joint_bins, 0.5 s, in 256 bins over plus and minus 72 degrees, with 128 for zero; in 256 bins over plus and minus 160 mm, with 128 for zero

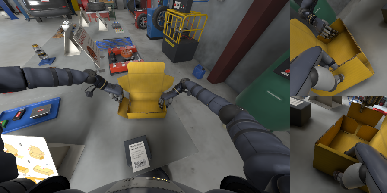R joints 59 28 -69 54 116 -85 -74, 521 -138 832, -37 14 -92, -6 98 18, 3, tips 14 42 122, 18 60 125, 3 59 124, -13 58 121, -28 63 109. L joints 104 46 -128 93 -36 40 106, 515 167 922, 1 -5 -100, -5 100 -5, 0, tips 15 -43 123, 17 -53 125, 6 -45 63, -10 -42 57, -22 -42 51. Torso joints 705. Base. Head 0 49. Camera 124 1 1414, 66 0 -75, 0 -100 0

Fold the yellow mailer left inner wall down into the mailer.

128 128 128 128 128 128 128 0 128 128 128 128 128 128 128 128 128 128 128 128 128 128 128 131 119 131 130 119 126 146 0 128 128 128 128 128 128 128 128 128 128 128 128 128 128 128 128 128 128 128 128 128
